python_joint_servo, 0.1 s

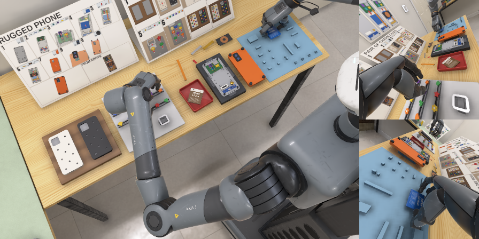R joints 39 81 -55 93 121 -53 -69, 524 -352 13, 0 0 -100, 30 95 0, 30, tips 18 15 109, 27 78 111, 6 44 75, -13 40 67. L joints 19 50 -12 108 84 -70 -31, 560 211 104, 4 -18 -98, -49 86 -17, 21, tips 17 -28 123, 25 -66 125, 6 -65 125, -14 -66 121. Torso joints 630. Base. Camera 62 438 1147, 32 -21 -93, -61 -79 -3
right.servo_j([0.679, 1.421, -0.968, 1.631, 2.119, -0.923, -1.206])
right.gripper.move(0.030)
right.move_thumb(0.018, 0.015, 0.109)
right.move_index(0.027, 0.078, 0.111)
right.move_middle(0.006, 0.044, 0.075)
right.move_ring(-0.013, 0.040, 0.067)
left.servo_j([0.329, 0.879, -0.209, 1.890, 1.458, -1.222, -0.545])
left.gripper.move(0.021)
left.move_thumb(0.017, -0.028, 0.123)
left.move_index(0.025, -0.066, 0.125)
left.move_middle(0.006, -0.065, 0.125)
left.move_ring(-0.014, -0.066, 0.121)
torso.move(0.630)
base.move(0.000, 0.000, 0.000)

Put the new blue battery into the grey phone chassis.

right.gripper.move(0.012)
right.move_thumb(0.017, 0.020, 0.107)
right.move_index(0.027, 0.074, 0.109)
right.move_middle(0.006, 0.044, 0.073)
right.move_ring(-0.013, 0.040, 0.065)
left.move_thumb(0.017, -0.029, 0.123)
left.move_ring(-0.015, -0.066, 0.121)
